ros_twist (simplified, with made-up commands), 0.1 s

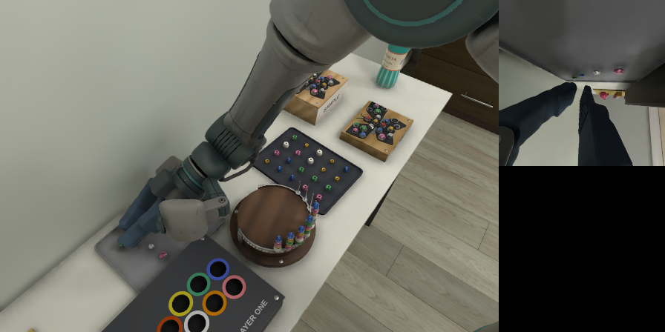R 703 -19 42, 51 69 -51, -74 66 16, 11. Base. Camera 410 145 565, 25 -58 -78, -92 -39 0

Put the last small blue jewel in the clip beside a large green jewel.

twist: {linear: {x: 0.008, y: 0.004, z: -0.034}, angular: {x: 0.00, y: 0.00, z: 0.00}}
gripper: {position: 0.011}
cmd_vel: {linear: {x: 0.000, y: 0.000}, angular: {z: 0.00}}
